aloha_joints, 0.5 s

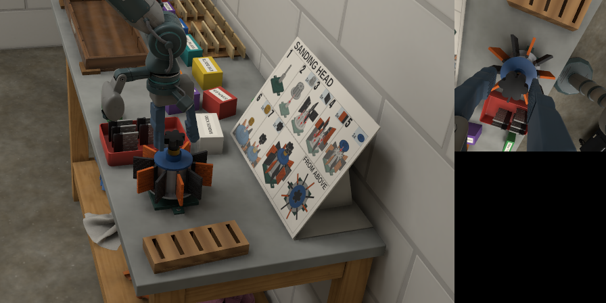R joints 5 42 94 0 43 -101, 624 -49 146, 1 0 -100, -99 -10 -1, 60. Torso joints 281. Camera 291 -1296 993, 30 78 -55, 95 -31 8
[0.085, 0.741, 1.637, 0.006, 0.754, -1.763, 0.66, 0.281]

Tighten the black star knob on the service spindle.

[0.097, 0.763, 1.592, -0.009, 0.782, -2.317, 0.22, 0.281]
